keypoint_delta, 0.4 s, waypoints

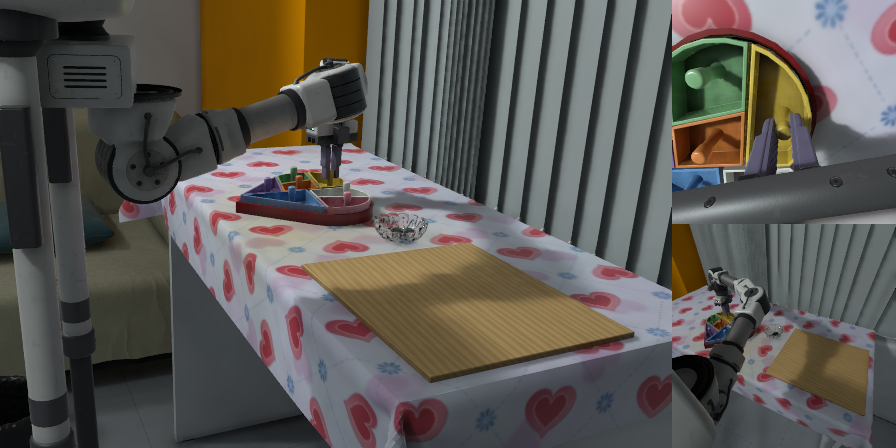R 5 402 1608, 0 100 0, 81 0 59, 15. Base. Camera 456, 1 31 95, 100 -4 0

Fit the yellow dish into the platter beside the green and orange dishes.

R500503500481499487519499514
